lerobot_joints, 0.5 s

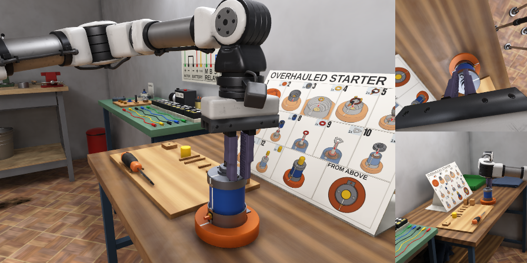R joints -7 98 88 103 81 90 27, 597 -352 123, -1 -1 -100, -84 54 0, 13. Torso joints 606. Camera 241 -568 298, 74 63 -25, 64 -77 -2
{"j1.pos": -7.5, "j2.pos": 98.1, "j3.pos": 87.7, "j4.pos": 102.7, "j5.pos": 81.3, "j6.pos": 90.0, "j7.pos": 27.3, "grip.pos": 11, "t1.pos": 606.3}

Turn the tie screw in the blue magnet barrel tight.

{"j1.pos": -7.4, "j2.pos": 100.3, "j3.pos": 89.6, "j4.pos": 101.9, "j5.pos": 79.6, "j6.pos": 87.9, "j7.pos": -22.1, "grip.pos": 0, "t1.pos": 606.1}
